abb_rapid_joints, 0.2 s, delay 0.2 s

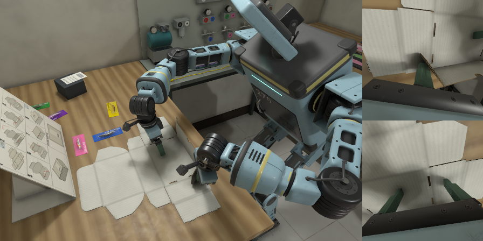R joints 123 13 -97 59 103 -92 47, 598 -97 836, -19 0 -98, -2 -100 0, 104. L joints 115 40 -83 97 96 -79 41, 533 140 855, -2 -31 -95, -26 -92 30, 0. Torso joints 335. Base. Camera 826 596 1550, -34 -69 -63, -90 44 -1
T_ROB_R: MoveAbsJ [122.7,13.0,-97.3,59.3,102.6,-92.0,46.6], vmax, fine, tool0;
T_ROB_R: g_MoveTo 103.6;
T_ROB_L: MoveAbsJ [115.1,40.1,-83.2,97.5,96.2,-79.1,40.9], vmax, fine, tool0;
T_ROB_L: g_MoveTo 0.0;
Set_torso [335.0];
Set_base [0.0,0.0,0.0];

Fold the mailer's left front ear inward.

T_ROB_R: MoveAbsJ [121.0,12.8,-97.8,58.5,102.3,-91.2,44.7], vmax, fine, tool0;
T_ROB_R: g_MoveTo 104.0;
T_ROB_L: MoveAbsJ [115.6,30.5,-83.6,92.3,94.3,-78.5,57.9], vmax, fine, tool0;
T_ROB_L: g_MoveTo 0.1;
Set_base [0.0,0.1,0.0];
